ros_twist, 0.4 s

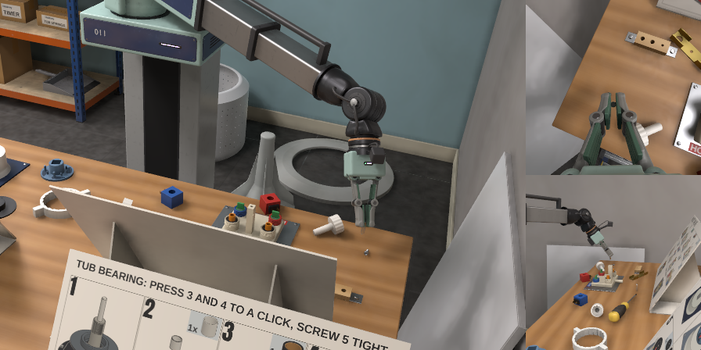R 556 731 72, 52 23 -82, 39 -92 0, 7. Base. Camera 1582 765 752, -83 -20 -51, -28 96 8

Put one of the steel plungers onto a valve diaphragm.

twist: {linear: {x: 0.065, y: -0.202, z: 0.038}, angular: {x: -0.01, y: -0.01, z: 0.05}}
gripper: {position: 0.004}
cmd_vel: {linear: {x: 0.000, y: 0.000}, angular: {z: 0.000}}
